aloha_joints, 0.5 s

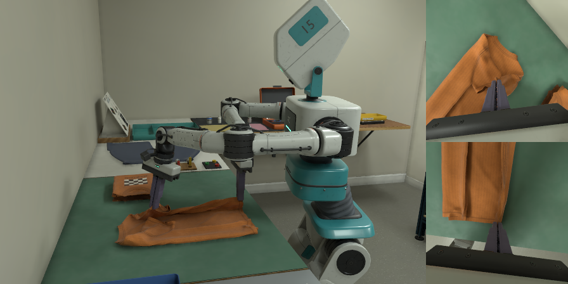R joints 91 14 -98 115 -92 83 -92, 318 -3 866, 0 0 -100, 23 -97 0, 3. L joints 91 20 -96 65 86 -76 107, 628 132 887, 21 -1 -98, 86 -48 19, 3. Torso joints 333. Base. Camera 399 1291 1416, 2 -97 -25, -100 -2 1
[1.596, 0.354, -1.680, 1.132, 1.497, -1.333, 1.867, 0.02, 1.594, 0.249, -1.703, 2.011, -1.605, 1.447, -1.614, 0.02, 0.333, 0.000, 0.000, 0.000]

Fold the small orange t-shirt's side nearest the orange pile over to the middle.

[1.613, 0.437, -1.751, 1.231, 1.431, -1.273, 1.729, 0.04, 1.566, 0.173, -1.704, 1.955, -1.623, 1.423, -1.590, 0.00, 0.333, 0.000, 0.000, 0.000]
